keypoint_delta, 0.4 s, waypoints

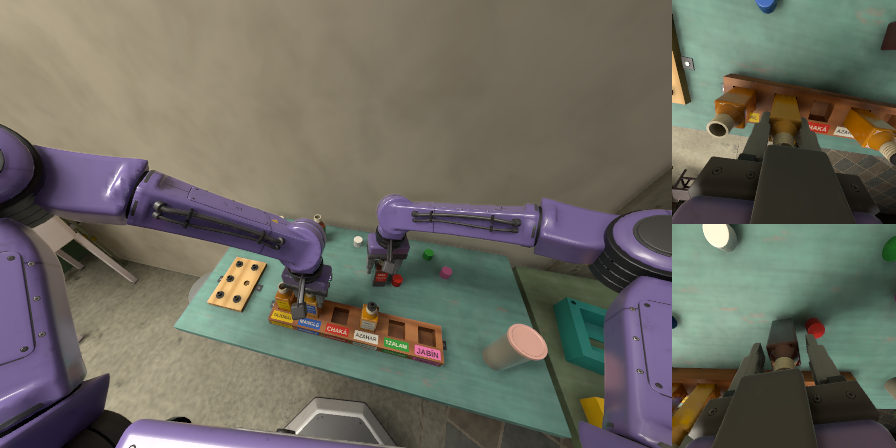R 128 539 348, 0 100 0, 100 0 0, 60. L -59 515 247, 0 100 0, 97 0 -23, 38. Base. Head 5 46. Camera 1361, 0 72 69, 100 0 0

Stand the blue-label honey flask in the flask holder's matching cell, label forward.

R500500500500500500500500500 L500516500492501501507501498 B500500500 E501500
